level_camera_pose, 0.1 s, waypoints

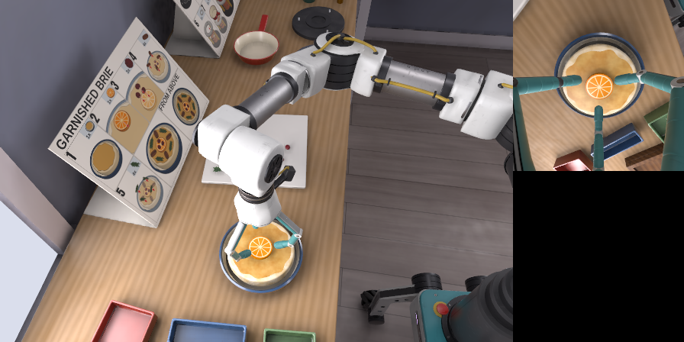R -27 777 369, 0 100 0, 26 0 -97, 58, tips 0 -36 186, 30 18 186, -30 18 186. Camera 841, -4 81 58, 100 5 0
R493694342500600500526500403058t500500500i500500500m500500500

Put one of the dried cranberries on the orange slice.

R498692365500600500539500408028t500517482i486492481m514492481
